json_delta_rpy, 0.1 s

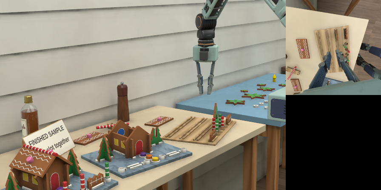R 522 -189 165, 1 0 -100, -94 -35 -1, 21. Base. Camera -417 1389 549, 61 -76 -22, -78 -62 -3

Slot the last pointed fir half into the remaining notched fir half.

{"arm": {"position": {"x": -2.4, "y": -17.9, "z": -2.0}, "rotation": {"roll": 0.1, "pitch": 0.0, "yaw": -2.0}}}
